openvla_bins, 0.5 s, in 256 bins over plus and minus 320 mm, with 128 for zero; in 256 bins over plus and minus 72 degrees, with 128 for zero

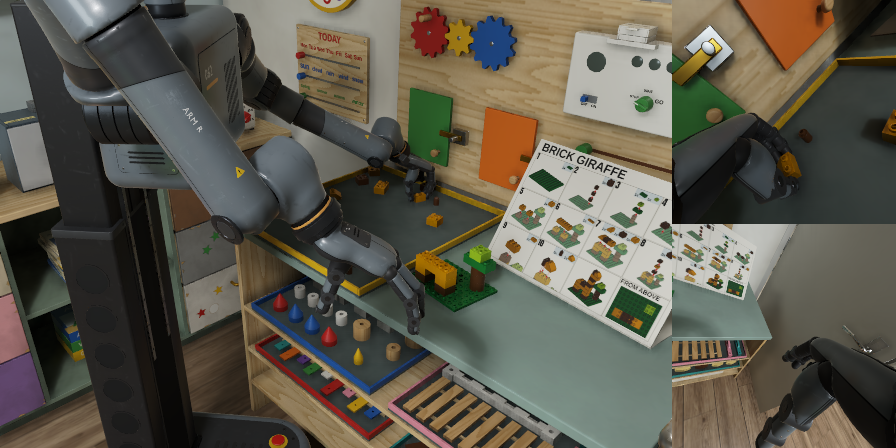R 42 110 817, 1 88 47, 99 4 -11, 96, tips 17 -13 122, 29 106 123, 6 107 125, -18 107 121. L 234 -83 1743, 3 88 47, -89 24 -40, 29, tips 16 -22 124, 25 -67 125, 6 -68 124, -13 -40 67. Base. Camera 1464, -1 -89 -47

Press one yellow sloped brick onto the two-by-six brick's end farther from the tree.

128 128 128 128 128 128 255 128 128 128 128 128 128 128 128 128 128 128 128 128 128 128 128 128 128 28 130 112 121 127 136 125 128 134 125 128 128 127 128 128 128
